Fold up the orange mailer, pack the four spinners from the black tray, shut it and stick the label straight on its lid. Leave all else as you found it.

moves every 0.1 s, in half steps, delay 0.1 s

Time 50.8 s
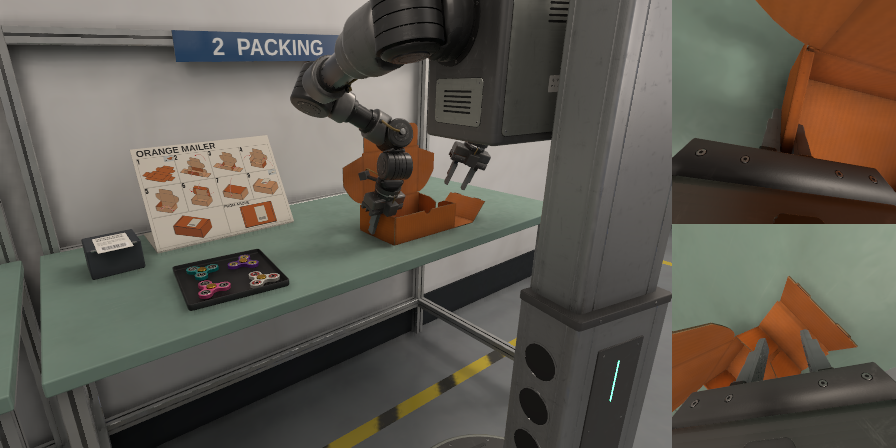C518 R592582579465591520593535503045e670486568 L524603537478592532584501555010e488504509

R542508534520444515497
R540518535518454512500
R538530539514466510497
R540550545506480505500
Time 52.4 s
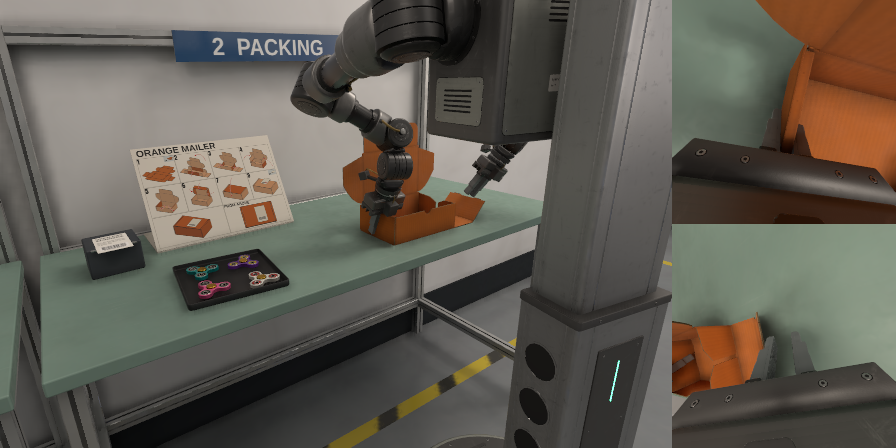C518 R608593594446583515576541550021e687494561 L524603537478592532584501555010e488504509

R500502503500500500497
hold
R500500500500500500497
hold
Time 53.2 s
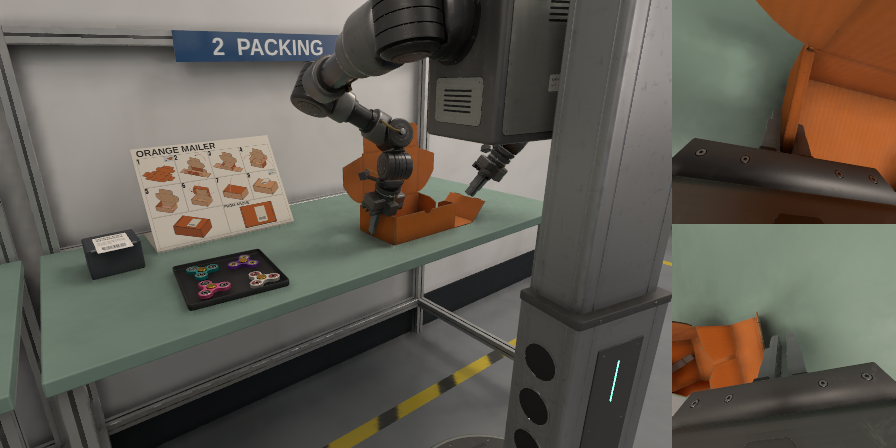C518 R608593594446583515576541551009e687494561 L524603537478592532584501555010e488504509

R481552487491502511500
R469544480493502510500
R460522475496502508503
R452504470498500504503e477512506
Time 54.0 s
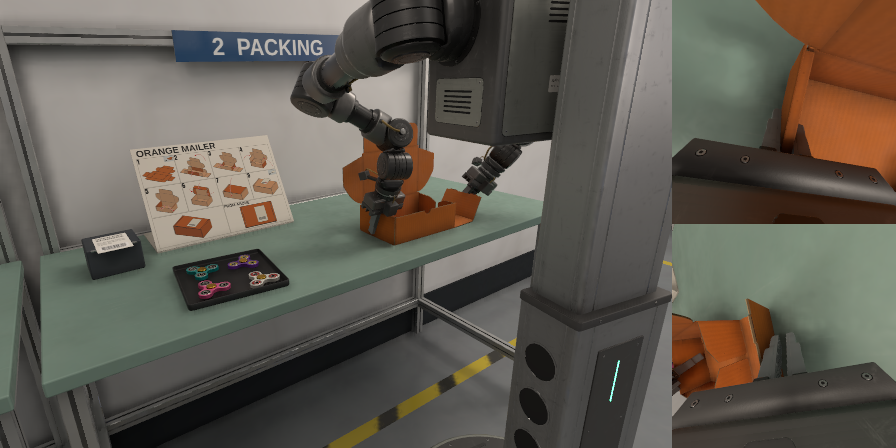C518 R595600585439579511573550547009e681502562 L524603537478592532584501555010e488504509

R470454482504500495496
R467452482505500494500
R463458480504498492505
R461464476504498492500
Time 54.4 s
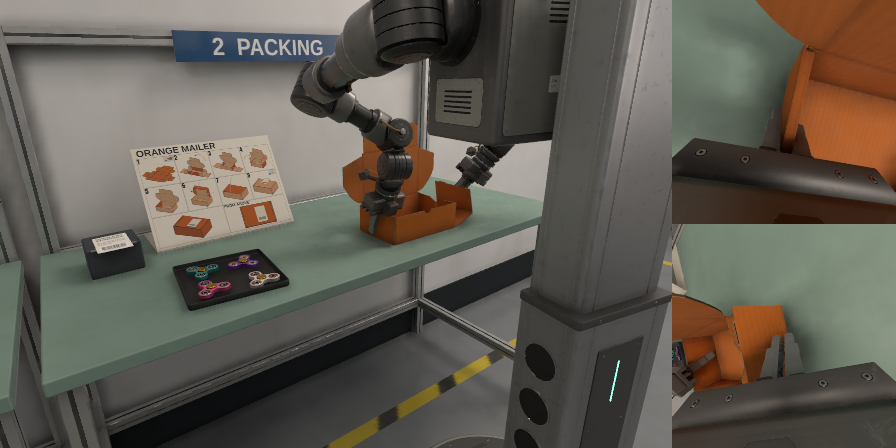C518 R590591581442580514575546548005e679497564 L524603537478592532584500555010e488504509

R457470474506500491531
R454476474506500488500
R450486472506500488525
R449496470506500491500e433490516
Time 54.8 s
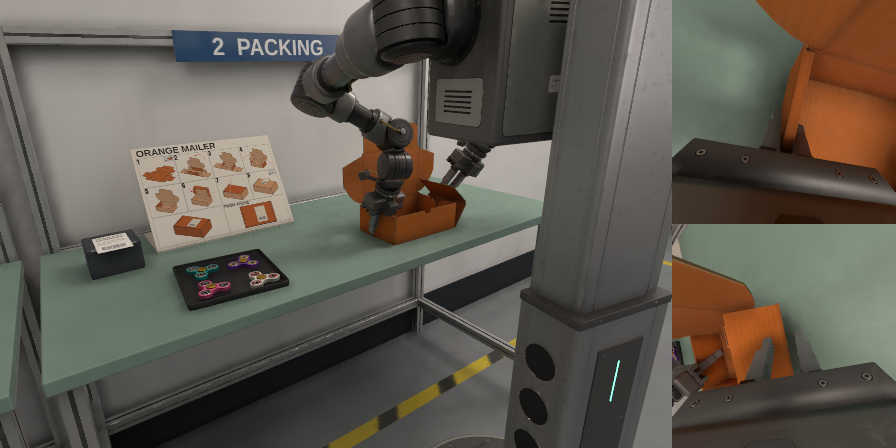C518 R582584576447583517577539550036e671492567 L524603537478592532584501555010e488504509

R449508470
R453520472500500497500
R464532477
R477538485500500497500
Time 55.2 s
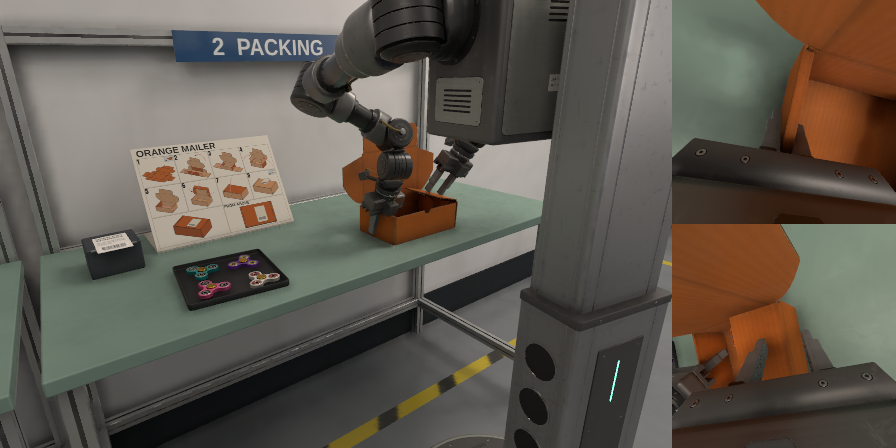C518 R572585570451585519579534551048e659493569 L524603537478592532584501555010e488504509

R488542494504500492489
R500544500510500480500
R506546505518500470467
R511546509525498460500
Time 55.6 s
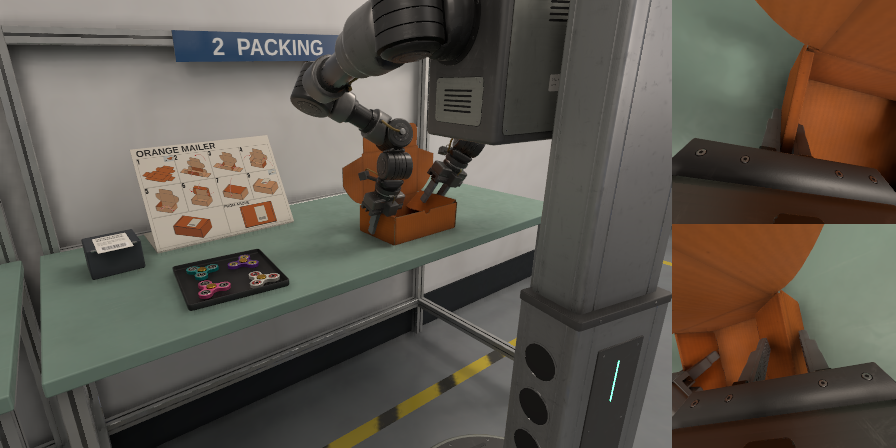C518 R569592568456587522581528552037e651497569 L524603537478592532584501555010e488504509

R510544507524498461500e393506491 L496510505
R506546505514500475496e429516490
R507538507505500489483
R506526505499500498500
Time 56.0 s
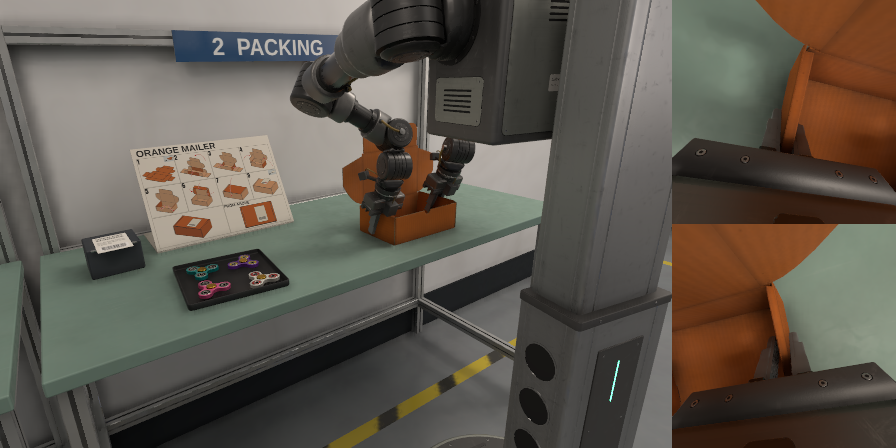C518 R571598569476590536584500554016e633498568 L524603537479592533584500555010e488504509

hold
R500522503 L495510503
R501524502 L496510505
R501532502
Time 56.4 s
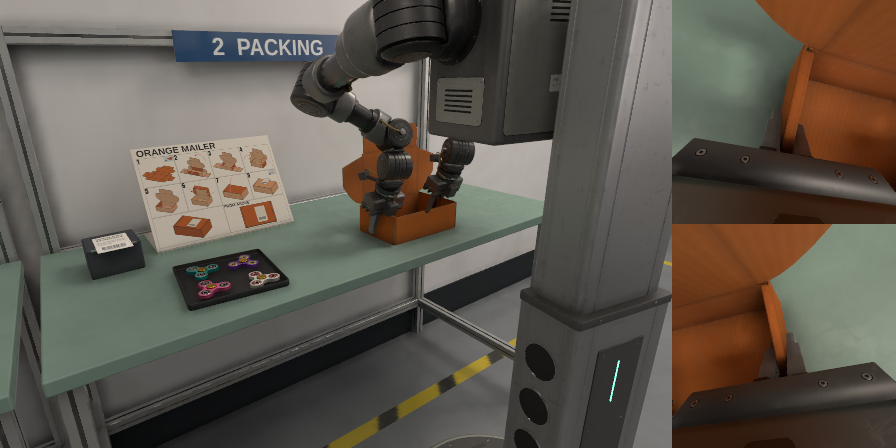C518 R571599570477590536584500555008e633498568 L524603537478592532584500555010e488504509

R501538502
R501544502
R501546502
hold
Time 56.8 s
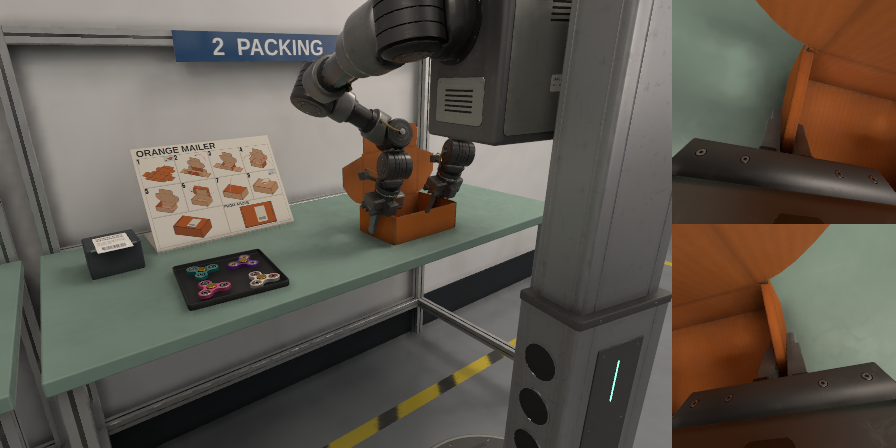C518 R571600570476590537584499554009e633499568 L524603537478592532583500555010e488504509

hold
R501538502496500498507 L497508510508500504516
R501540502 L498504514508502504522
R501542502 L498492514
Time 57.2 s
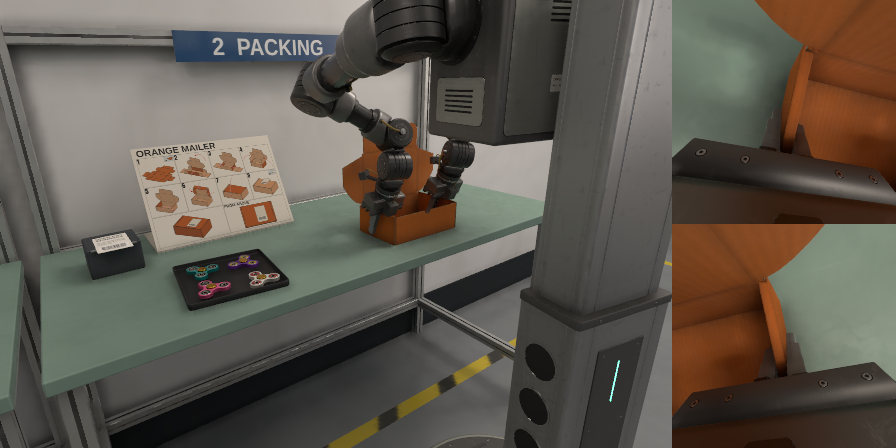C518 R571601570477590537584500555009e633500567 L524603537478592533584500555010e488504509

R500536503501502502507 L497474512506502505523
R499530506 L501448504
L505422497e512428523
R499528506506500505500 L508408484e529390533
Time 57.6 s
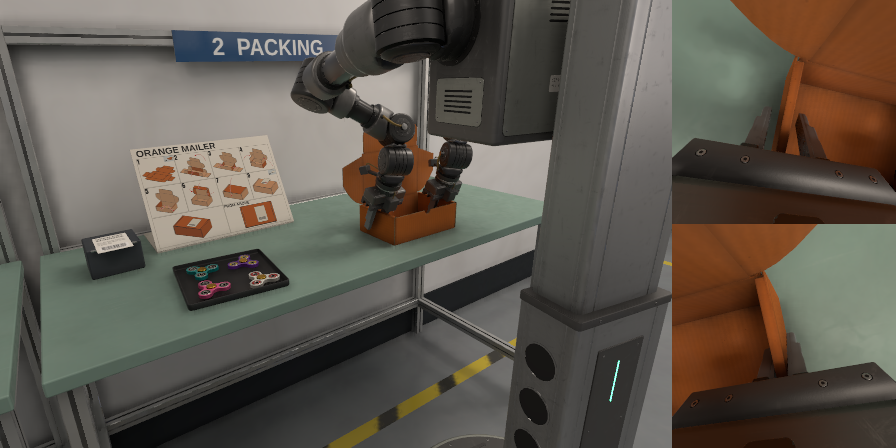C518 R572603569479592533584499554010e632500567 L524597538477591535584500554035e488501510

R499526506506500505516 L505410469496498498500e531370530
R499518506 L488436442482486488500e487400502
R499504508509500506507 L467468420468474479503
R497490507509500506500 L442492409463468475500
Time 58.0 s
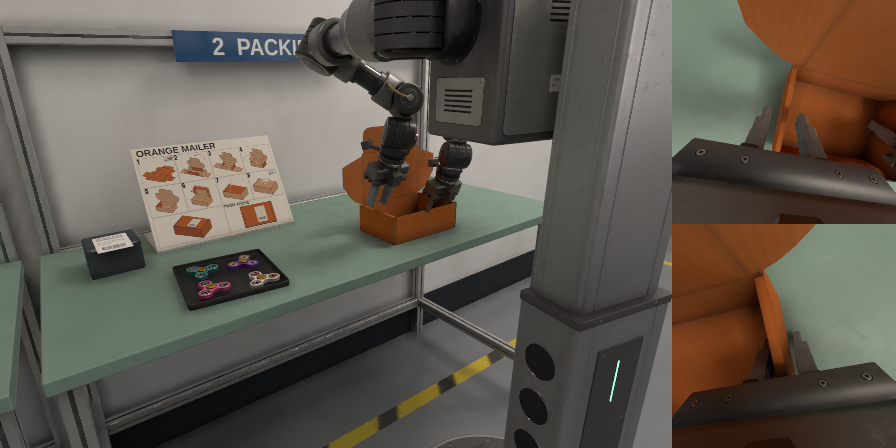C518 R572603569479592532584500555026e632500567 L525580531479592532583499556035e491479514

R496472505508500504504 L424504411465468476504
R500446500 L400510419481472487500
R507424493502500503503e508444511 L380514428494476499500e390504411
R514412485 L369516436505480507500e401504403
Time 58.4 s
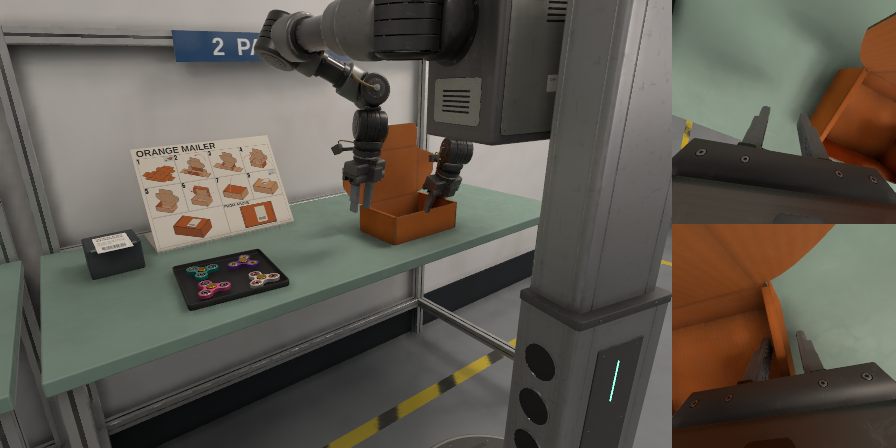C518 R571598570478591535584500555035e633497568 L510580514488599509569502573039e468478501

R519410482502498499500 L367514445506480508500e403512392
R525422490500480493500 L368514449506480508500e406522378
R532436504498460487500 L365516452507480510503e414530365
R542452517496444483500 L365516449507480510500
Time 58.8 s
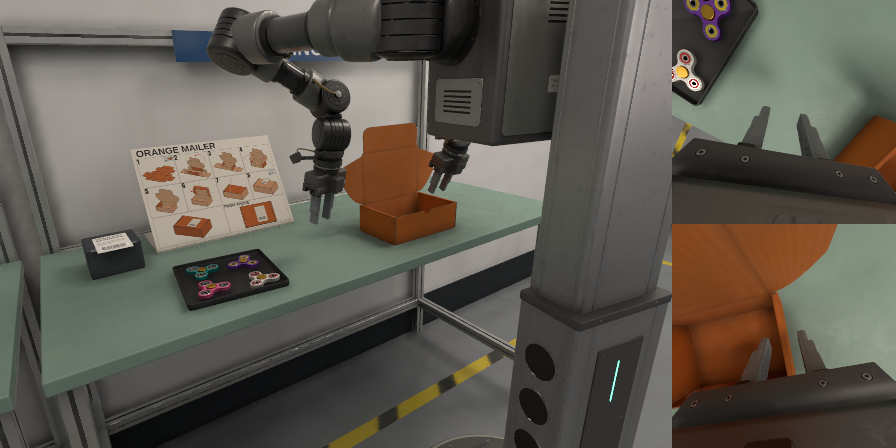C518 R575580567477591534581499559038e636483570 L483583503482598510558502582039e448480479

R547462525494438482500 L369514451507480510500
R550470526494436482500 L369516451509480509500e459520360
R549470527496436481500 L377514455509482509500e469518370
R546470526496436481500 L415508467505488507500
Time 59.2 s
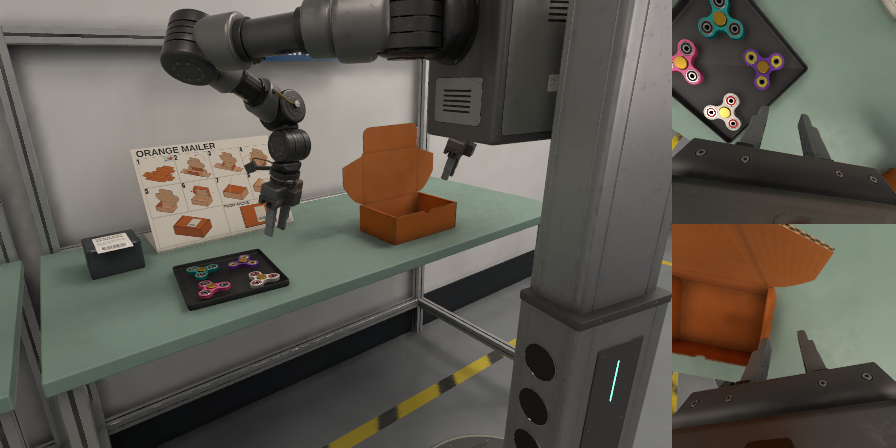C518 R584572571477595522550493586038e650473571 L456586493475596512546501589042e435484451

R546472526495436479500
R551474530495436479500 L497500502501498502500
R552474532496436481500
R551472530496436481500
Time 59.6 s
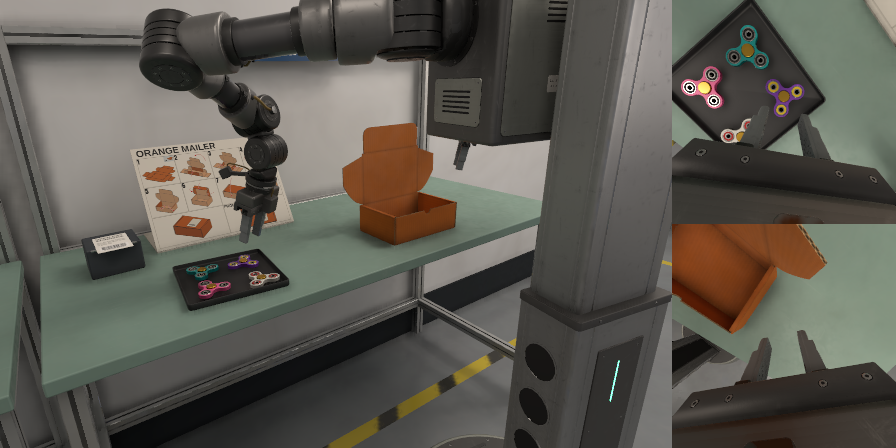C518 R593565576484598510506491599038e657465570 L445587488472595512541500591042e433485440

R549470527496436481503
R549468527495436479500
R546470526496440481500e498484497
R531482520498460487500
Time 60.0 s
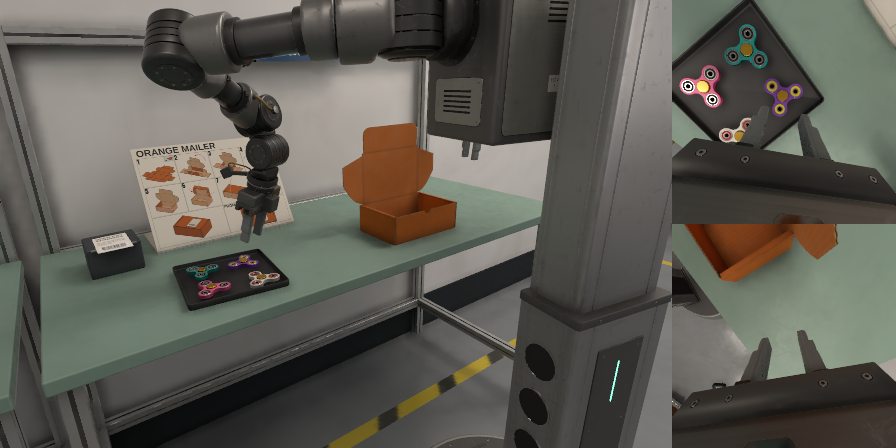C518 R604559582495600502462496592040e659458568 L445587489472595512540500592042e433485441

hold
hold
R499500498500500500500
hold
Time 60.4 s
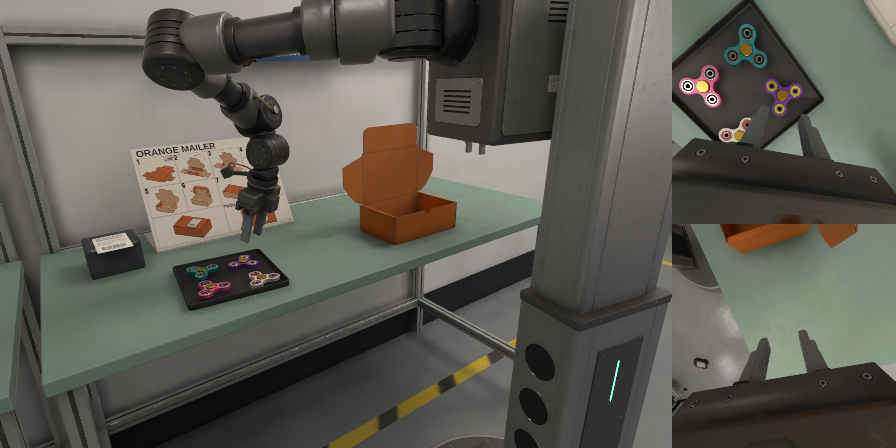C518 R608557585500600500446500584041e658457568 L446587489471595512540500592042e433485441

hold
hold
hold
hold
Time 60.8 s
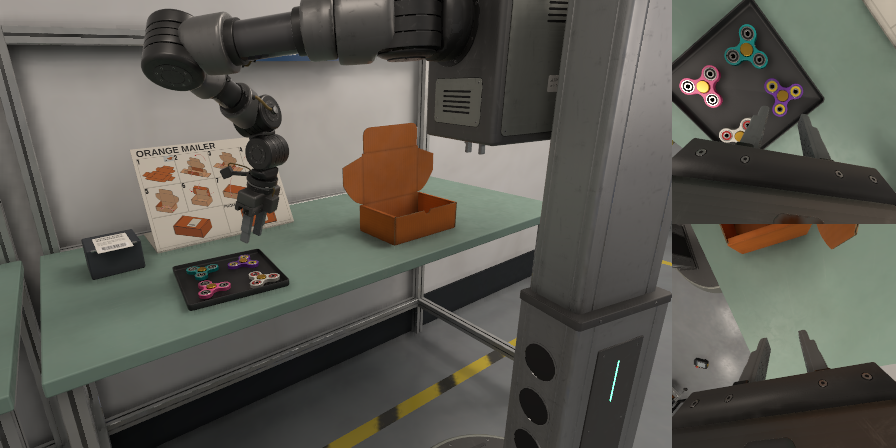C518 R607557585500600500446500584041e658457568 L445587489472595512540500592042e433485441

L500500497
R502500496 L502498496
hold
hold
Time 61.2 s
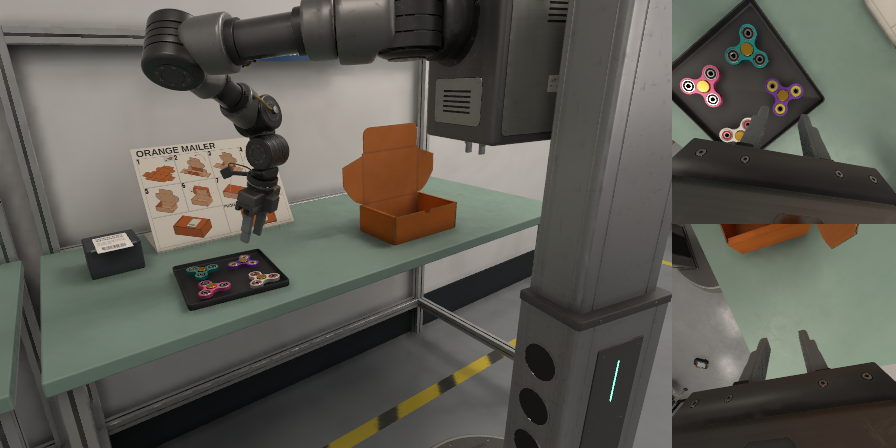C518 R608557584500600500446500584041e659457568 L446587488472595512540500592042e433485440

L500500500
hold
hold
L500532497
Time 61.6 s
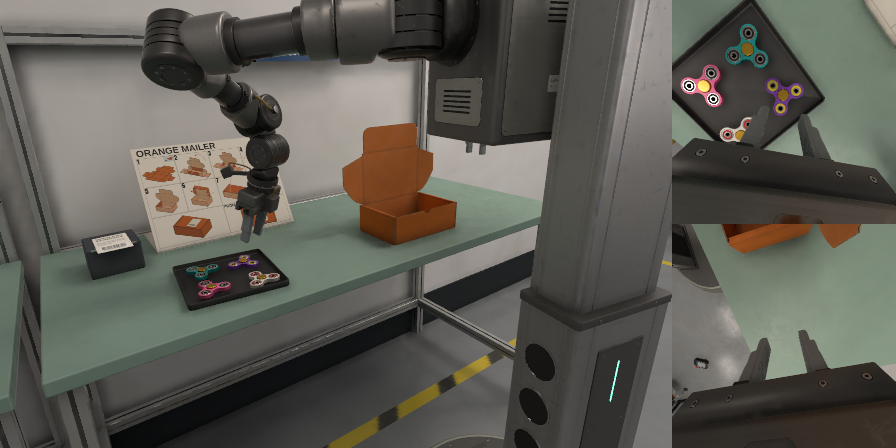C518 R608557584500600500446500584041e659457568 L446587488472595512540500592042e433485440

L502564496
L500574497
L499564498
L500548500
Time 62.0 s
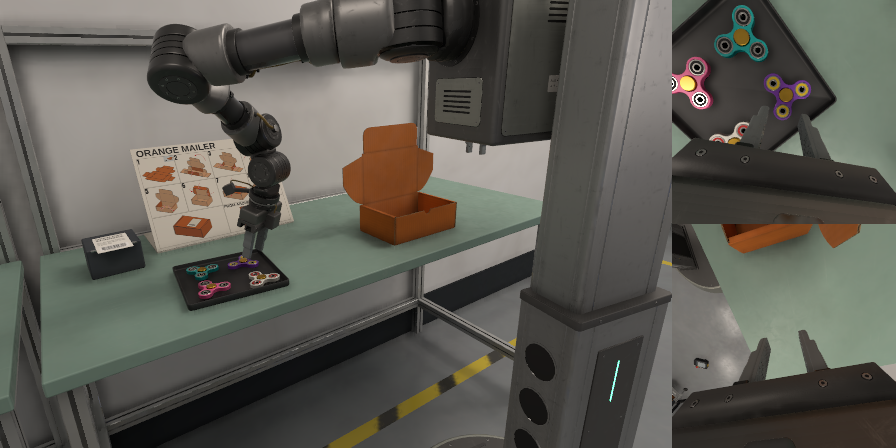C518 R608557584500600500446500584041e659457568 L446598488471595512540500592042e434491442

L502534499
R502498499 L500516500
L502506499
hold
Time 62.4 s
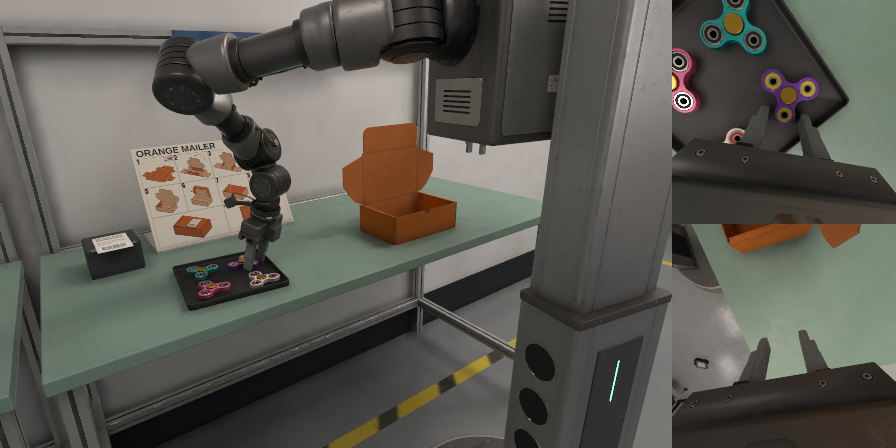C518 R608557584500600500446500584041e659457568 L446604488471595512540500592042e435495444

L500500500
L500500500500500500460
L500500500500500500460
L500500500500500500460
L500498500500500500465
hold
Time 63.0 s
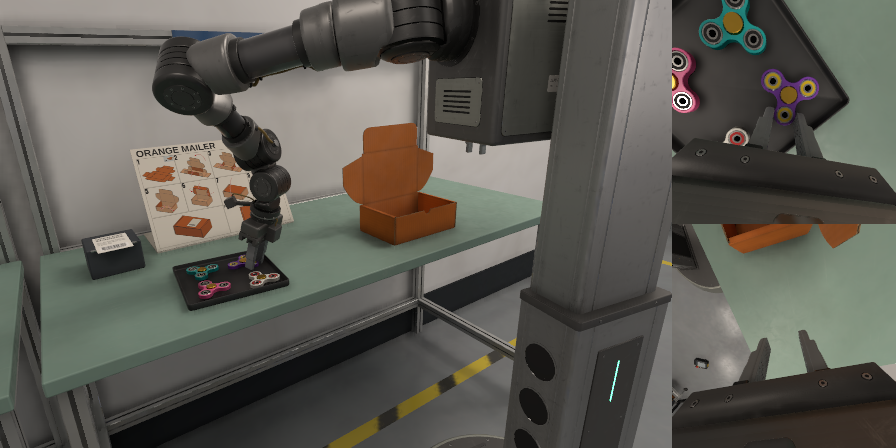C518 R608557584500600500446500584041e659457568 L446604488472595512540500592028e435495444

hold
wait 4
L500476500
L502450499e494470492
L506424501e489454488
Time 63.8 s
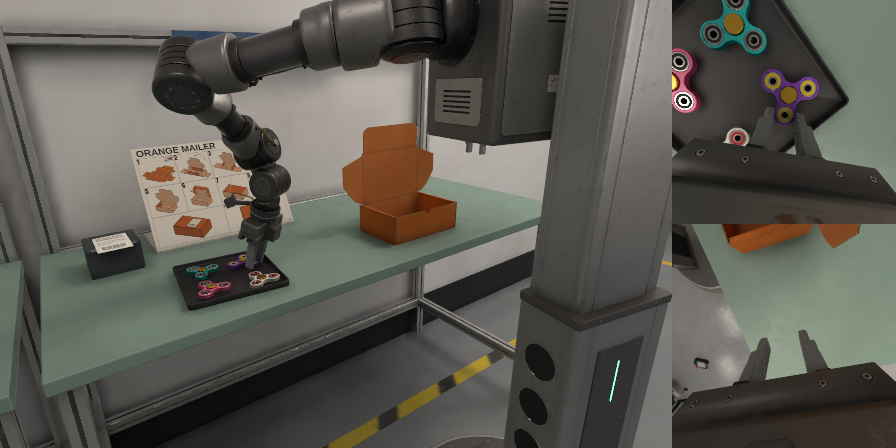C518 R608557584500600500446500584041e659457568 L446603488472595512540500592028e435494443

L516414506499502498500e493450497
L551426520498508497500
L588450533494514495500
L617472544493518493500
